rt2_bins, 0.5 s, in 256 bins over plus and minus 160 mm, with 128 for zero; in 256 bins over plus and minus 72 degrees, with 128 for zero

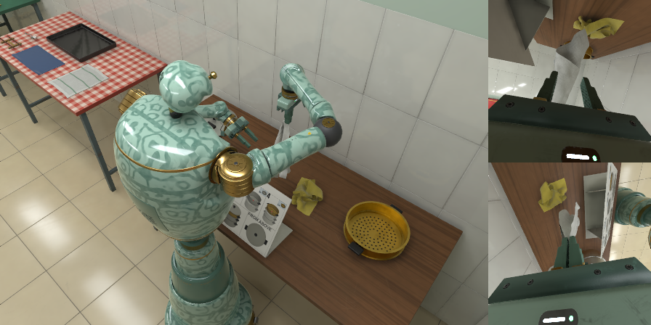R 468 -96 504, 0 0 -100, -100 -9 0, 2. L 464 91 272, 5 -90 -42, 100 7 -4, 44. Base. Camera -492 -755 1462, 51 47 -72, 68 -74 -1

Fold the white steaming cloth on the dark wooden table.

0 128 128 143 128 128 121 245 128 123 124 121 126 125 152 128 128 128
